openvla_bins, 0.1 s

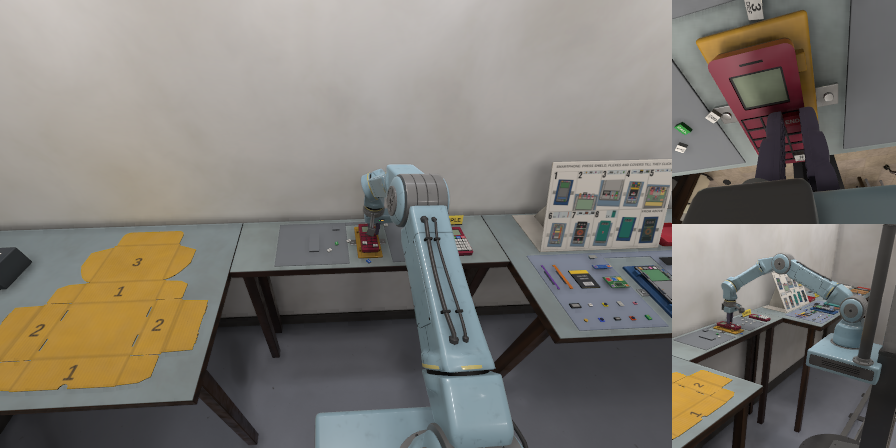R 123 25 987, 1 73 68, 100 -4 2, 13. Camera 1536, 0 -73 -68

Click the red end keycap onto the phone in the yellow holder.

128 131 131 128 128 128 24
